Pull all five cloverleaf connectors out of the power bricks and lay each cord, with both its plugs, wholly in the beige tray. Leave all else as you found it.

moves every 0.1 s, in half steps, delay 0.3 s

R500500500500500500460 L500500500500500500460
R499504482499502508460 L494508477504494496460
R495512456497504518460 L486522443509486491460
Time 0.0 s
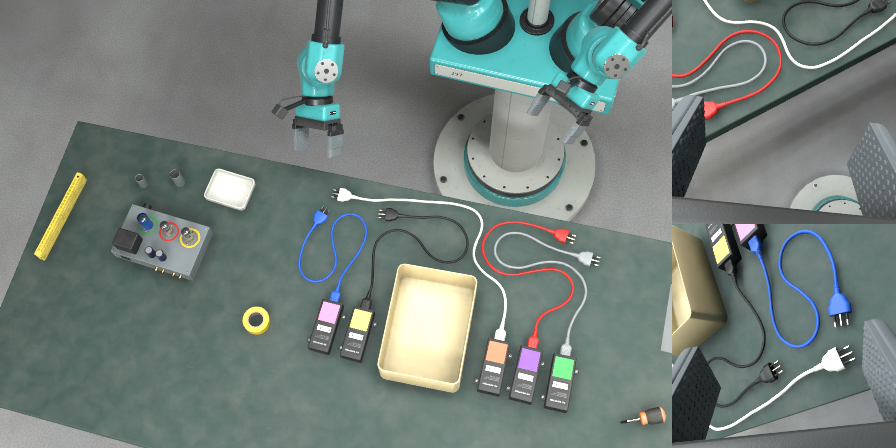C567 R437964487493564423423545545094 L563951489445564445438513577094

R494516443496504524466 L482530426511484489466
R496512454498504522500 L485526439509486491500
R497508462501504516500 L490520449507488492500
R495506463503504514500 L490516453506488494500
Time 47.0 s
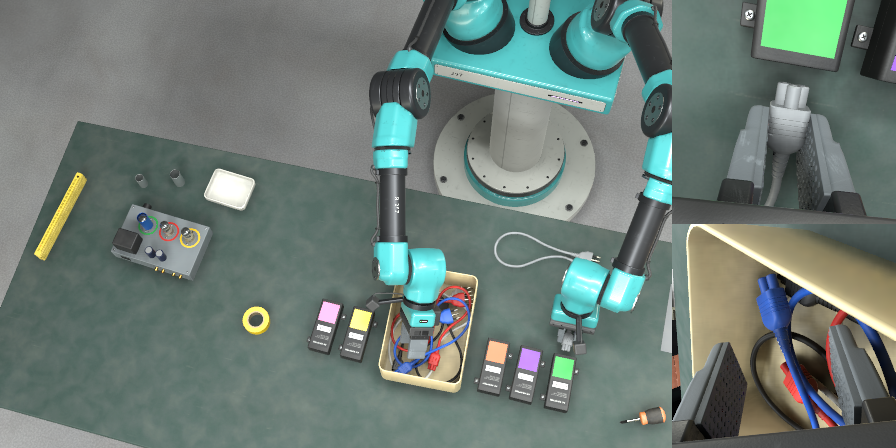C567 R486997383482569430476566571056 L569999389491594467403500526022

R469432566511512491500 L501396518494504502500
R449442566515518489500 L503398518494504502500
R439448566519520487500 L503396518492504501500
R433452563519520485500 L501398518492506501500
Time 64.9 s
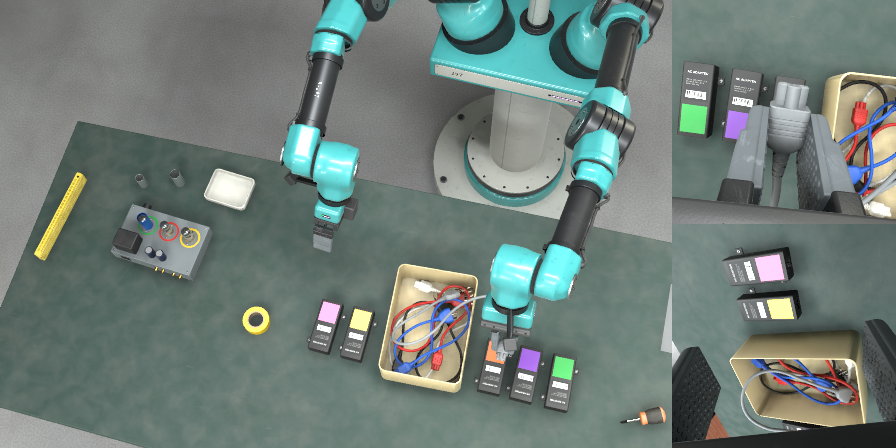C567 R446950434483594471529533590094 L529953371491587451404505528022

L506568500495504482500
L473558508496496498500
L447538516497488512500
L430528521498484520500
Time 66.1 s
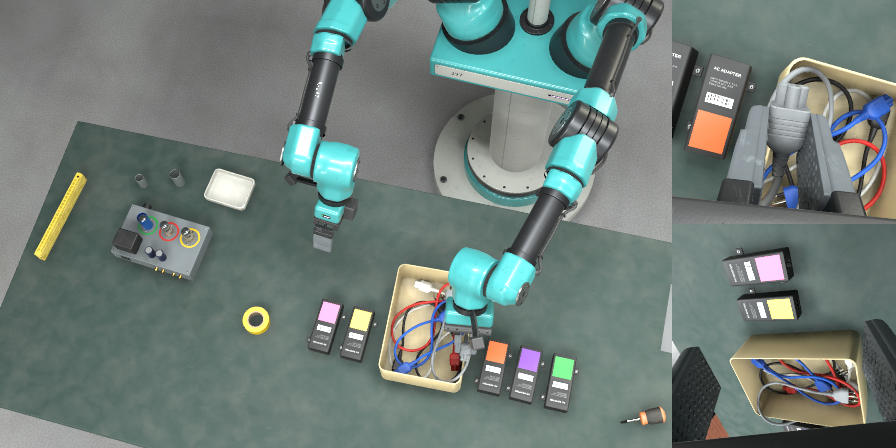C567 R446950434483594471529533590094 L510974377489585448401495511022

L458522547504500498500
L484522547503508486500
L509530539504512476500
L520546526504510476500
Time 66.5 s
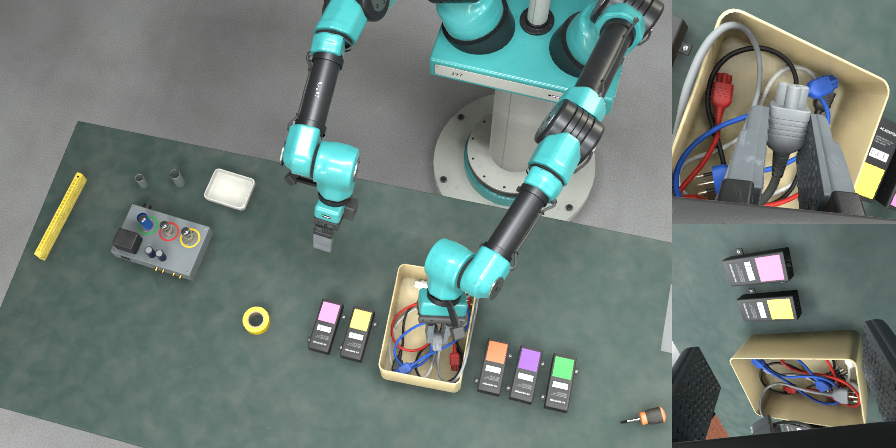C567 R446950434483594471529533590094 L495978384483584449402482502022

L521562514506504480500
L518568499507496488500
L511564489506492496500
L507560485504490502500
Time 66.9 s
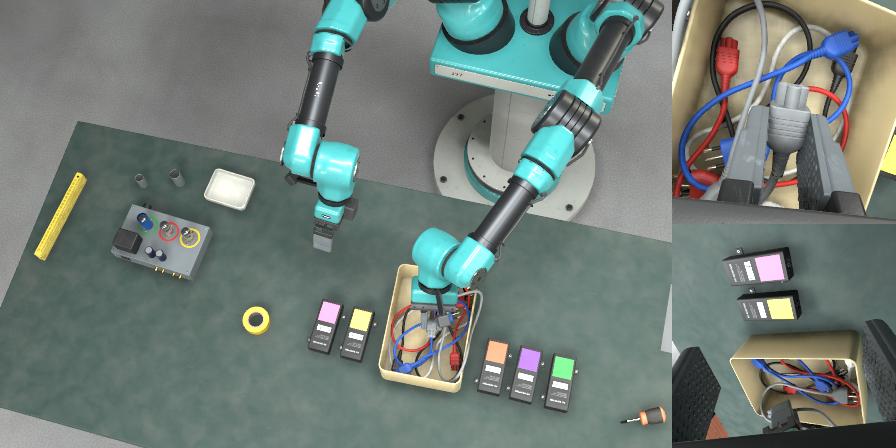C567 R446949434483594471529533590094 L495985393492587451400496509022

L505552484504488504500
L503530490
hold
hold
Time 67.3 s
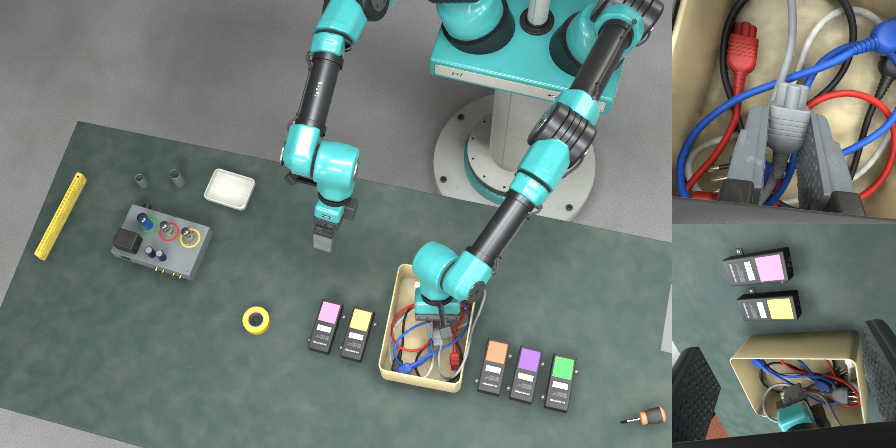C567 R446950434483594471529533590094 L498999391498589455400500504022

hold
L496458502494500506500
L492414503487502511500
L488394503485504513500
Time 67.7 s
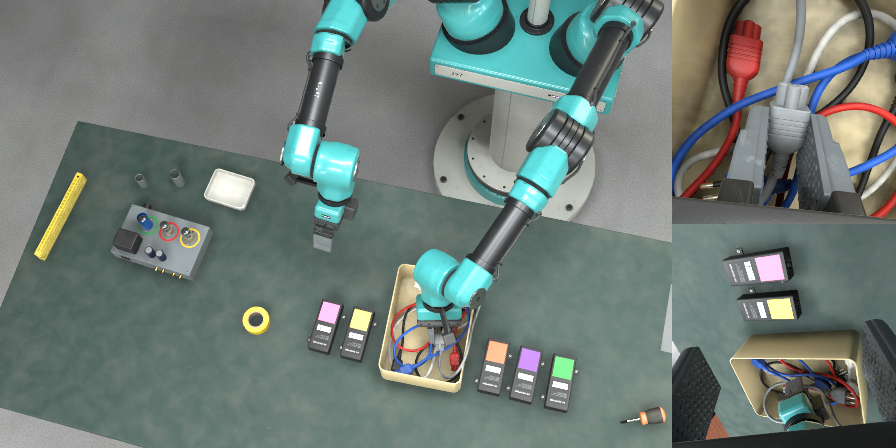C567 R446950434483594471529533590094 L499999390498590456400499501022

L484400501487504511500
L476400494485504513500
L471400488483506513500
L467404483483506513500
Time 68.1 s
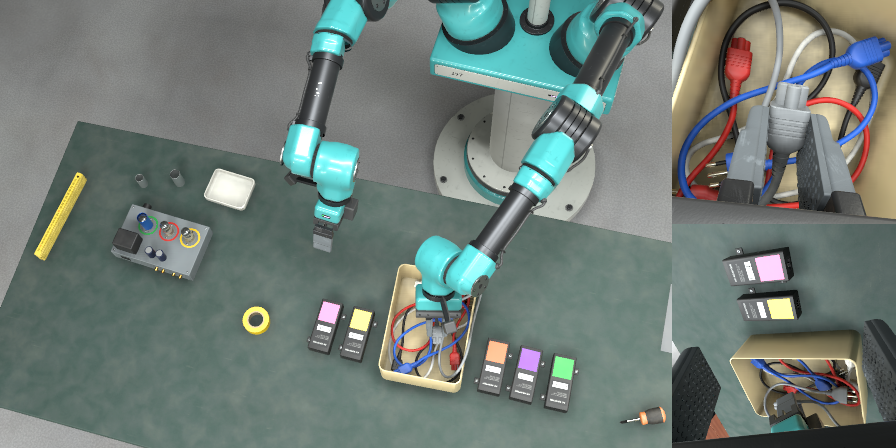C567 R446950434483594471529533590094 L497988391492586449400493503022

L463406479483504513500
L460408477483504513500
L461412479483506513500
L477446486489504509500
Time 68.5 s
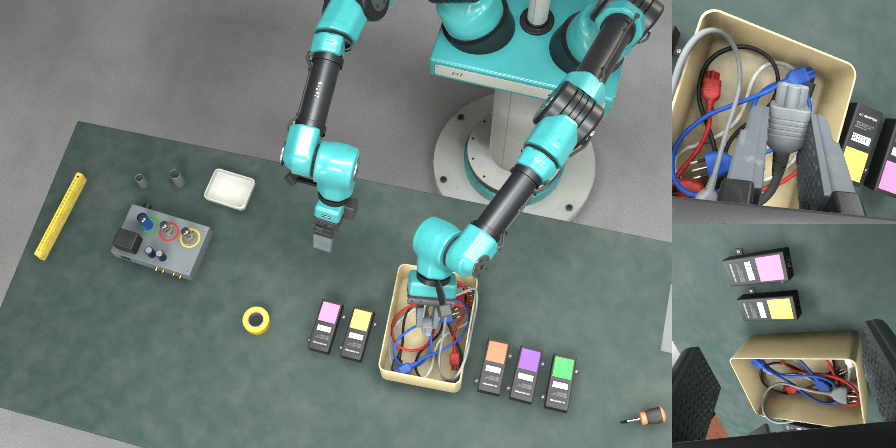C567 R446949434483594471529533590094 L491966388482578440402484509022

hold
hold
hold
hold
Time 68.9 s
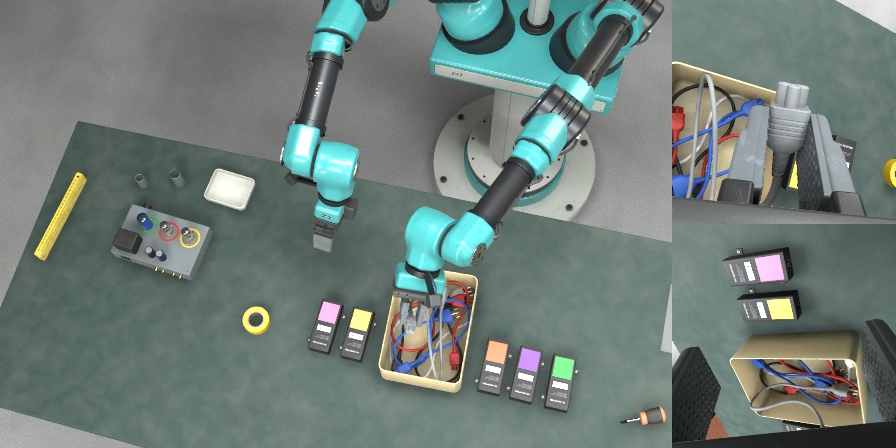C567 R446950434483594471529533590094 L484949384474570433404477514022

L500500500
L502500502502500500500
L511496515512496503500
L522490530522490506500
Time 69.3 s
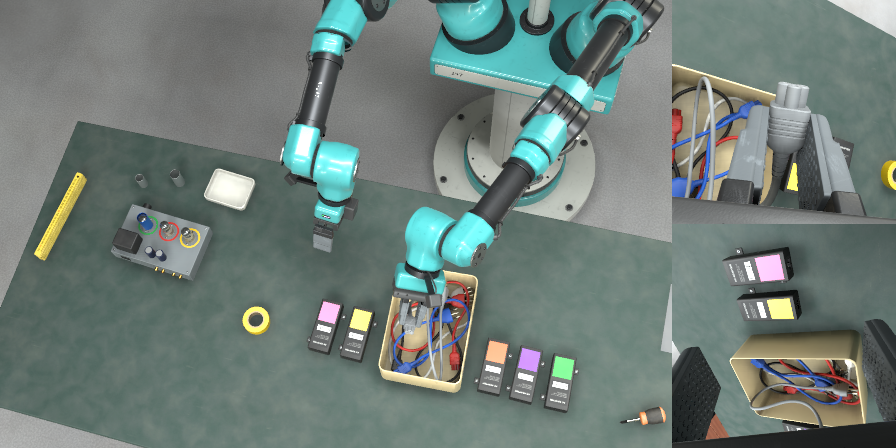C567 R446950434483594471529533590094 L484949384474569433404477514022

L529486538528488506500
L529490542530488506500
L529488542532488506500
L527488538530488506500
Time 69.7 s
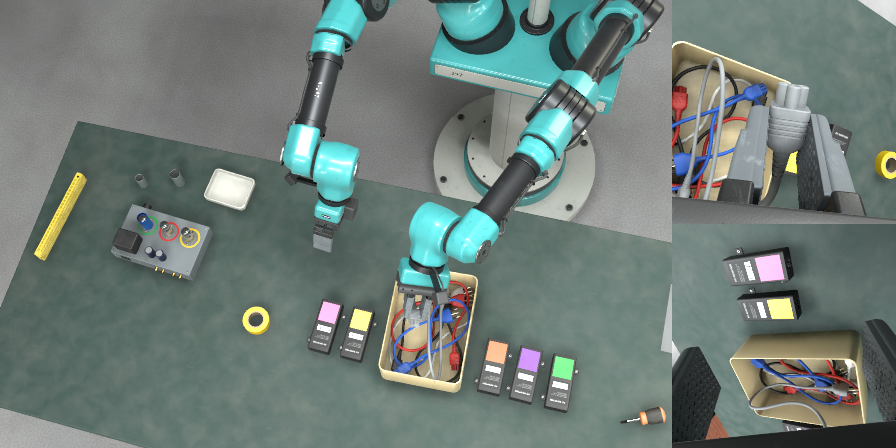C567 R446949434483594471529533590094 L487947388475575439404473507022

L518494523518492503500
L507498509506498500500
hold
hold
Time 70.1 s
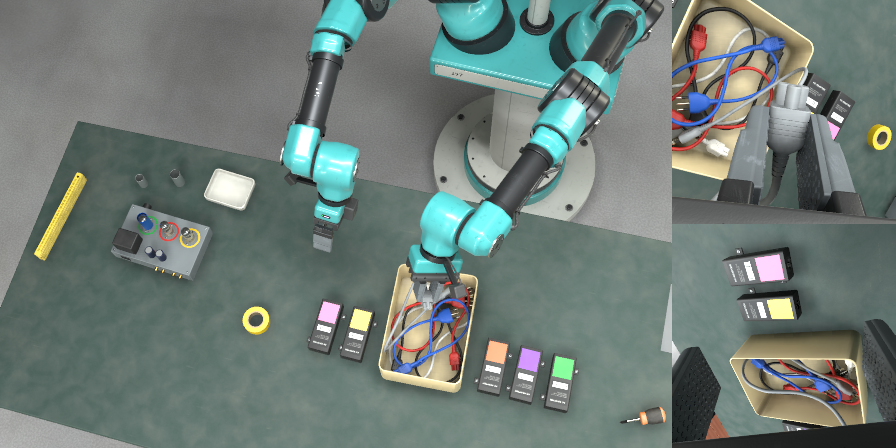C567 R446949434483594471529533590094 L493945397476586454405469492022

hold
L497528466488504495500
L495558435479506488500
L497580430477510482500
L500578444478514478500
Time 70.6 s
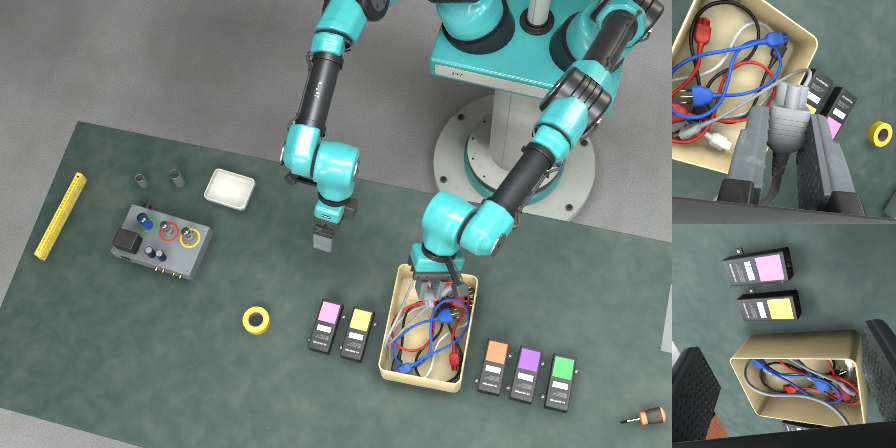C567 R446950434483594471529533590094 L493945397476586455405469491022

L506586454482518475500
L508584469486522473500
L512582481490522473500
L513580491494524471500
